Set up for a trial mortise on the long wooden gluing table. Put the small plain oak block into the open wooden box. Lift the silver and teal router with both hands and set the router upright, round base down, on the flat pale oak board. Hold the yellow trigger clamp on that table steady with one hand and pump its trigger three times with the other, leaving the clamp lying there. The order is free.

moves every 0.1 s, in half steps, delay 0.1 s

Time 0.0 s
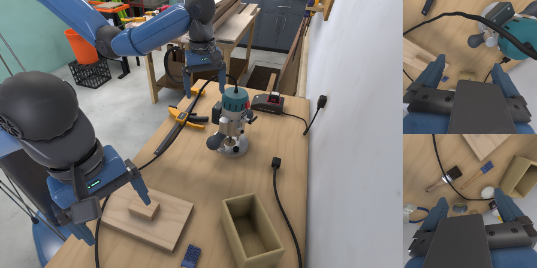C541 R467592299515599496576491564094e390565328 L506590400507600495598494519094e432561428

hold
R497504506 L498496500498500498500
R494510513498496498486 L496492499497500494500
R486524526495492493500 L492482497496502485500
R478538543493490489500 L487472492491502477500
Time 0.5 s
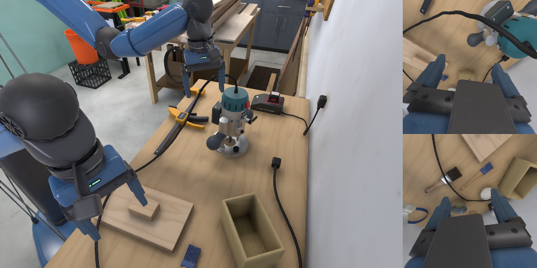C541 R467594301517599495575491566080e389567329 L506589400510599494598491519094e432562429

R470550560490486487500 L479460489488502470500
R464558574488480486500 L473450488488504466500
R461564581486478486500 L471444488488504466500
R461566581486478486500 L470444486486504468500
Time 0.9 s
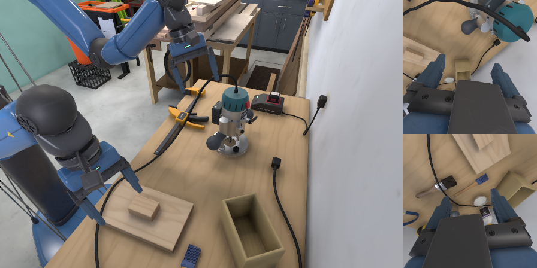C541 R460605315527596490565490575080e376580338 L501579397533593485594470519094e423571430

R463570580486476486500 L472446484488504470500
R466574576485474488500 L474448484489504474500
R471574569484474488500 L476450485491504477500
R476572561483476490500 L478454487491504479500
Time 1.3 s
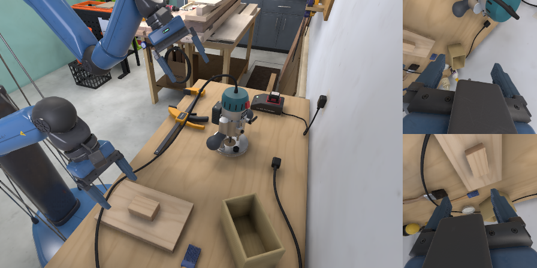C541 R452621332539591485549493587080e356591349 L495567394552582476585452519094e416577431

R481562550487480492500 L481464491492504485500
R489548535491484493500 L487474494495502489500
R495530520495490495500 L494486497497500494500
R497512508
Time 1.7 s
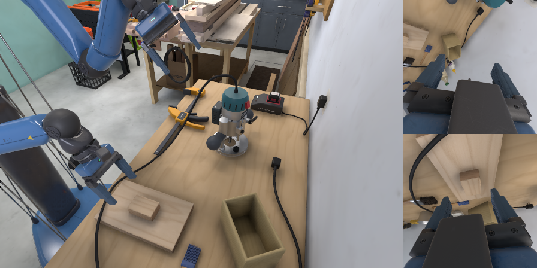C541 R448633342547587483536499593080e343594352 L491560392560575471580443520094e412579431

hold
L500500500
hold
R502504498
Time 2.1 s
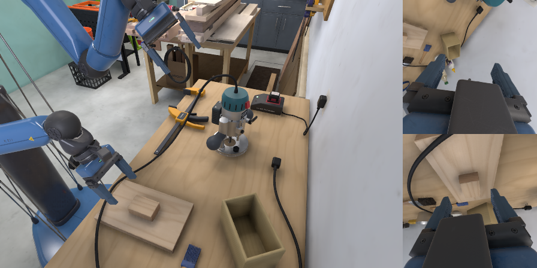C541 R448634342547587483535500594080e341594352 L491560392560574471580443521094e412579431

R504514499
R510530497
R515548494
R519558493
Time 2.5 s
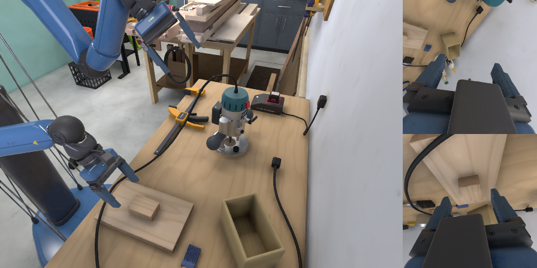C541 R450639342547587483535500594080e342594352 L491560392560574471580443521094e412579431

R519558493
R515546494
R508530497
R504514501
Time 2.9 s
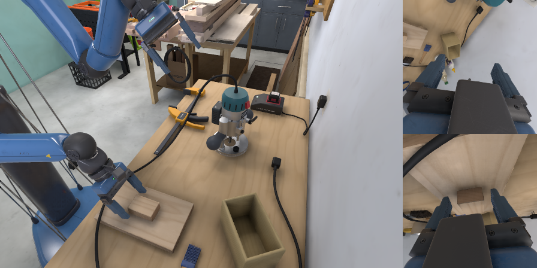C541 R454651340547587483535500594080e346593352 L491560392560574471580443521094e412579431

R500504500
hold
R500500500500500500460
R500500500500500500460
R500500500500500500460
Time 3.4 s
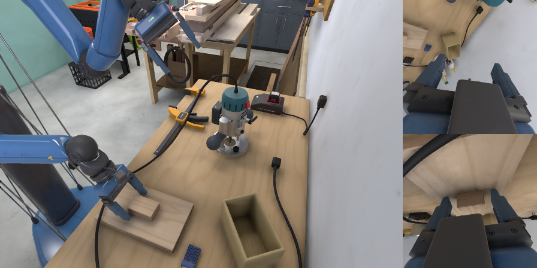C541 R454652340547587483535500594080e347593352 L491560392560574471580443521094e412579431

R498500502500500500460
R498500502500500500460
R500498500500500500460
R500498500500500500490
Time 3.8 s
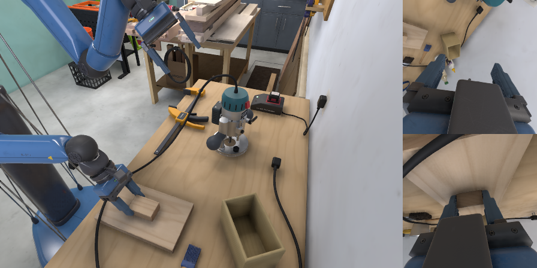C541 R454652340547587483535500594049e347593352 L491560392560574471580443521094e412579431

R500498500500500500490
R500498500500500500490
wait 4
R500492500
R500480500
R504462501502504498500
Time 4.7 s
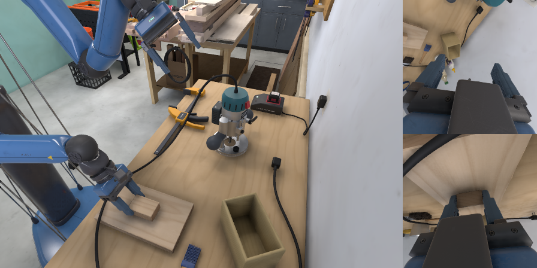C541 R454651340547587483535500594049e347593352 L491560392560574471580443521094e412579431

R508444499506510497500
R523430495515520494500
R535424493524532489500
R550420489532544486500
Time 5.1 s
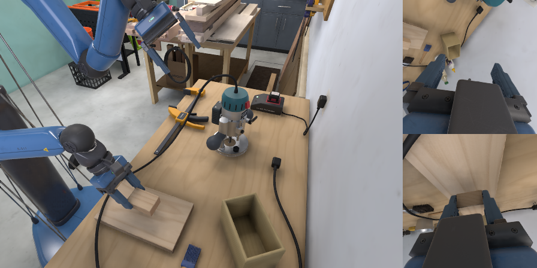C541 R457640340548586484543493590049e349593352 L491560392560574471580443521094e412579431

R562420486541552483500
R571420485545554482500
R571420483545554484500
R573418484547554484500
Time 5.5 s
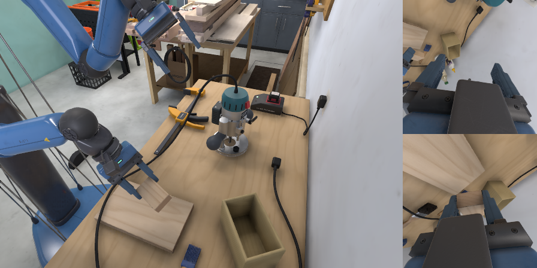C541 R470623337553584490569464563049e360589350 L491560392560574471580443521094e412579431

R577416482547554484500
R579414480549554484500
R579414480549552484500
R579418480550550487500
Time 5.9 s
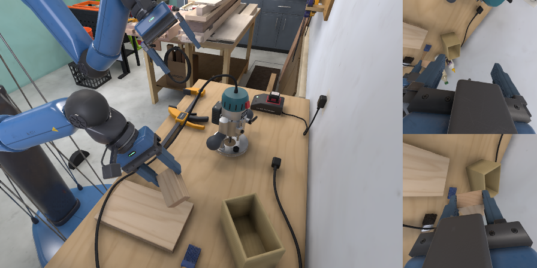C541 R487604333560580497580441513049e376581346 L491560392560574471580443521094e412579431

R581420481552550487500
R584422479552550487500
R584426479552550487500
R582430479554550489500
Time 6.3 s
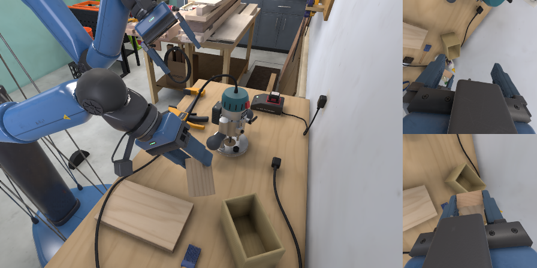C541 R505587329567574503568439460049e391568341 L491560392560574471580443521094e412579431

R580436478554548489500
R577444480556546489500
R573450482556546489500
R567458483554544491500
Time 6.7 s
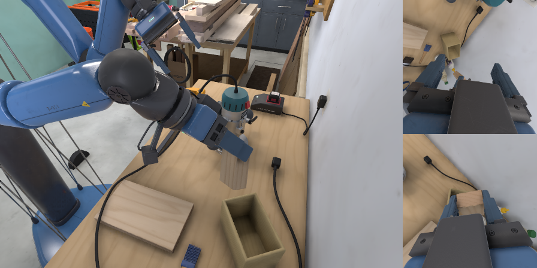C541 R523573324574567506541462417049e403552336 L491560392560574471580443521094e412579431

R556468485549538493500
R542478490539530495500
R529486494527520496500
R514492498512510498500
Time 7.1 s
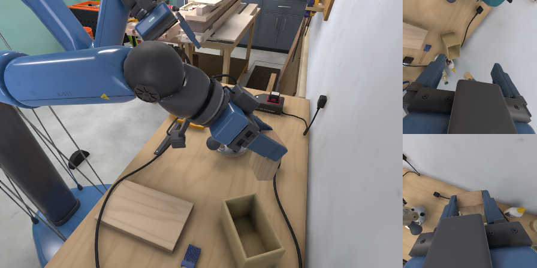C541 R536566321580560507513494401049e411535334 L491560392560574471580443521094e412579431

hold
hold
R498500502500500500500
hold
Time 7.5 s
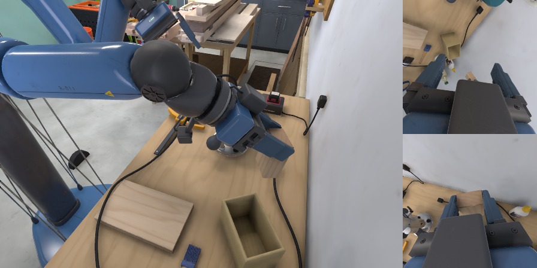C541 R538565320581559507509500400049e412530334 L491560392560574471580443521094e412579431

hold
hold
R500502500 L500504500
R498510500e500514500 L500512500e500512500
R498520500e498528500 L498520500e502522498
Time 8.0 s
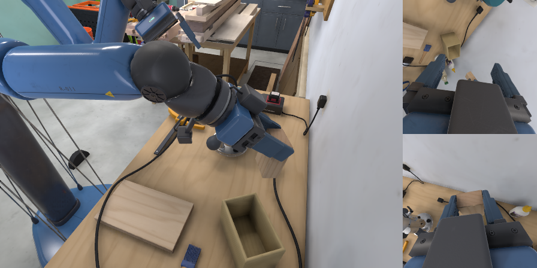C541 R538566321580559507509500400049e412530334 L492560392560574471580443521094e412579431

R500530500e500534500 L498528500e502530498
R502534500e500536500 L500534500e502536500
R500542500e500542500 L500544500e500542500
R500548500e500544500 L500550500e496546501
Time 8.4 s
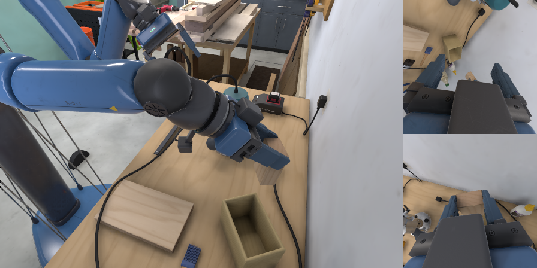C541 R538572320580559507509500400049e412537334 L491567392560574471580443521094e412586431

R498552500e500544500 L498552500e494548503
R498544500e500542500 L498546502e496544501
R498540500e500542500 L500540502e500540500
R500538500e500540500 L500538500e502540500
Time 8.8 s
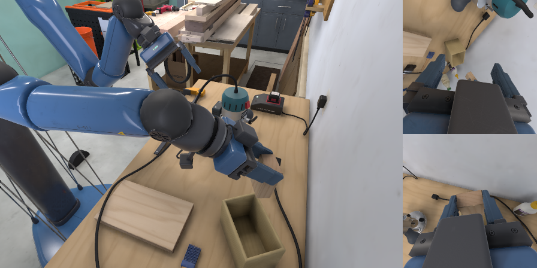C541 R538583320580559507509500400049e412547334 L491578392560574471580443521094e411596431

R500540502e500542500 L498540500e500542500
R500542502e500542500 L498542500e500542500
R500540500e500542500 L500540500e502540500
R498538500e500544500 L500540500e502540500
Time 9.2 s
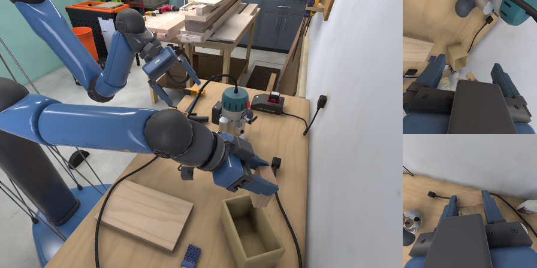C541 R538593321580559507509500400049e412556334 L491587392560574471580443521094e411606431

R498538500e500542500 L498538502e500540500
R498540500e500540500 L498540502e500540500
R500538500e500540500 L500540500e500540500
R500540500e500542500 L500542500e500542500
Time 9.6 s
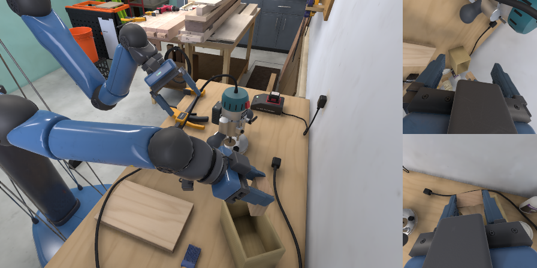C541 R538602320580559507509500400049e412565334 L491596392560574471580443521094e411615431

R500542500e500542500 L500542500e500542500
R500540500e500544500 L498538500e502540498
R500540500e500544500 L498540500e500542500
R498540500e500544500 L498542500e500542500
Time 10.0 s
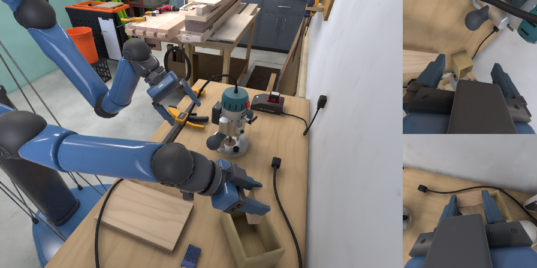C541 R538611320580559507509500400049e412574334 L491605392560574471580443521094e411624431

R498540502e500544500 L500542500e500542500
R500540502e500542500 L500540500e500542500
R500542500e500542500 L500540502e500542500
R500542500e500542500 L498542502e500542500
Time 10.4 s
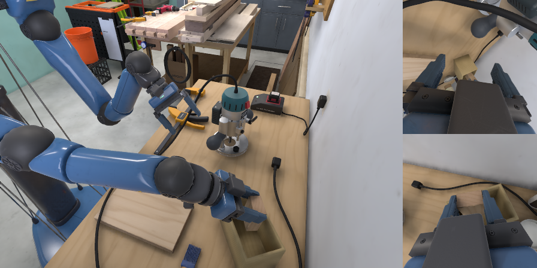C541 R538620321580559507509500400049e412584334 L491615392560574471580443521094e411633431

R500540500e500544500 L498540500e500542500
R500538500e500544500 L500540500e500542500
R498536500e500544500 L500538500e502540498
R498530500e500544500 L500532500e504536497
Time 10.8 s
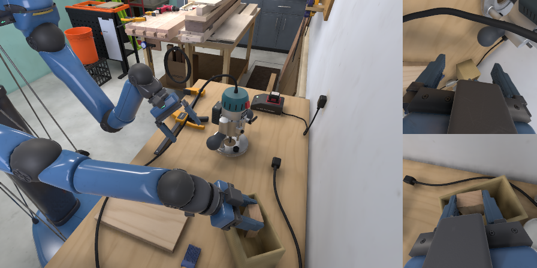C541 R538630320581559507509500400049e412593334 L491624392560574471580443521094e411643431

R500524500e500536500 L498522500e506530497
R500514500e500520500 L498514500e504518499
hold
hold
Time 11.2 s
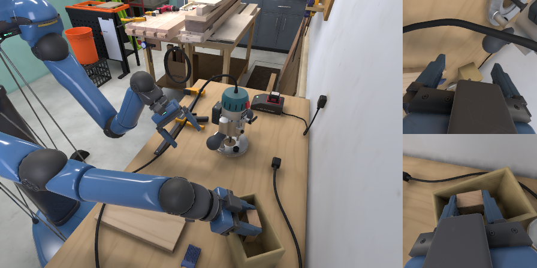C541 R538635320580559507509500400049e412601334 L491630392560574471580443521094e412649431

L498502502
hold
hold
R500500500500500500514
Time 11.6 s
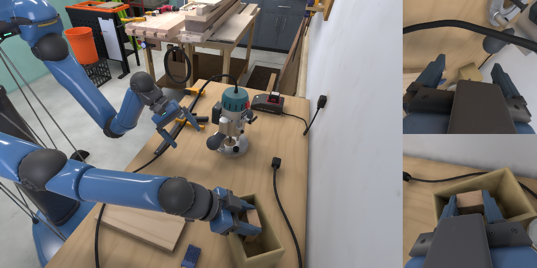C541 R538635320580559507509500400049e412600334 L491630392560574471580443521094e412649431

hold
hold
hold
hold
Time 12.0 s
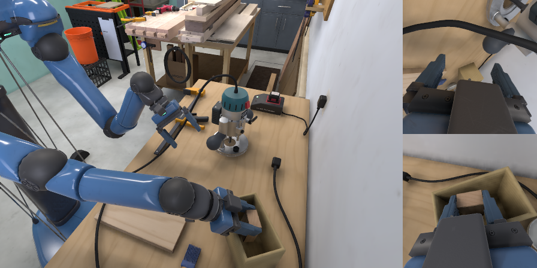C541 R538635320580559507509500400052e412600334 L491630392560574471580443521094e412649431

hold
hold
hold
hold
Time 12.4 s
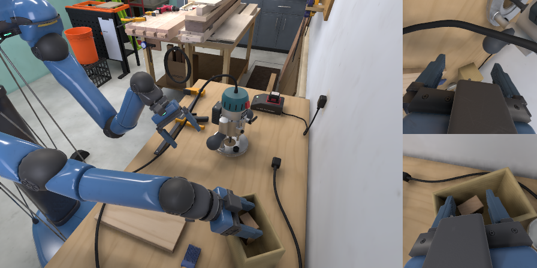C541 R538635320580559507509500400063e412600334 L491630392560574471580443521094e412649431

R498492500
R498480502 L500498500500502500500
R497462506498498500500 L496496503500504498500
R494448513496496499523 L491490509501508494492
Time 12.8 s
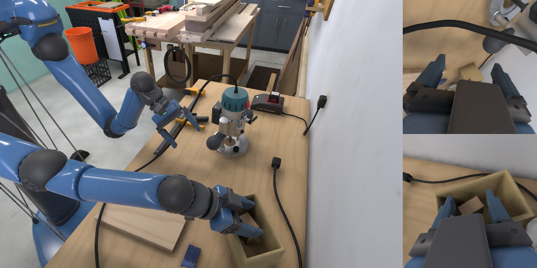C541 R538632321580559507509500400063e412601334 L491630392560574470580443520094e412649431

R484440530490492501500 L483478524502520486500
R473440551484486502500 L476464541503532480500
R464446572478480501500 L471454563502542472500
R456456585474476500500 L475450581503550466500
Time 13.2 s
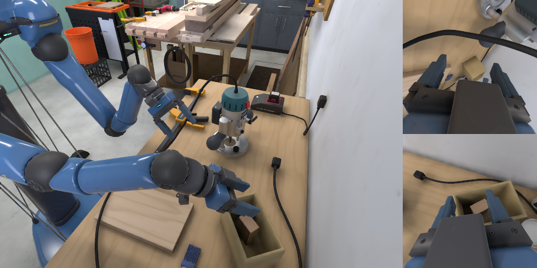C541 R533619329580560508517490402063e411605337 L487624399562567460575434505086e410651435

R453466593473476502500 L487456595503548466500
R453474595473478502500 L504464602502542468500
R455484593475480503500 L523476602502536472500
R458492589477480503500 L537484600499530476500
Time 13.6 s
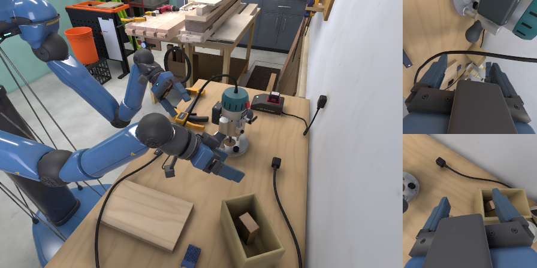C541 R523612349577563509533472410086e409614346 L486615420560553440553417481086e410653452

R460500587477482503500 L552494594499524480500
R460508585479482503500 L565504587500518484500
R465516582479484503500 L577514575501514490500
R469522577479484505500 L586520562503512494500
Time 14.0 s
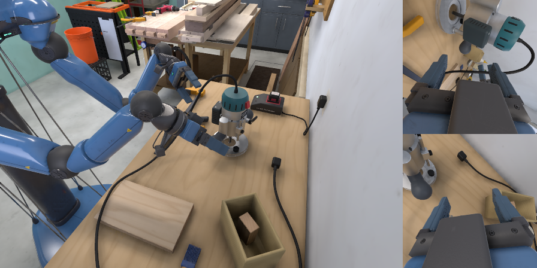C541 R514613367575566509546459421086e406620356 L498615440556544430537411473086e414650466

R472526573481484506500 L597528547503508496500
R477530567483486504500 L602534534504506501500
R480536562483488504500 L605538518506504503500
R484538556483488504500 L604542504505502505500
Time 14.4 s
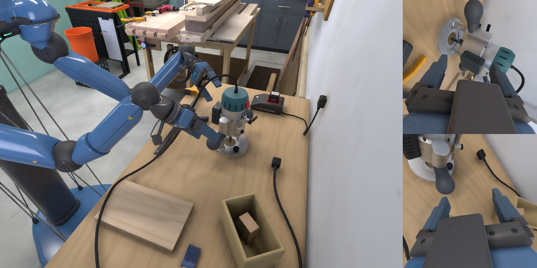C541 R508619383572569507555449434086e402624366 L519621451551545427533411469086e425641473

R487538549485488504500 L600542493503498506500
R490536541488490502500 L591538486503498506500
R494528529492492501500 L571532483505498507500
R497518520494494501500 L549522484
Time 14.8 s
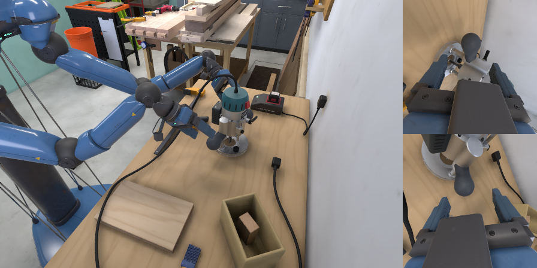C541 R506627393570571505561444444086e399627372 L540630450549548427537413467086e437627473

R497510510 L524512489502498502500
L507504493
hold
R500498500
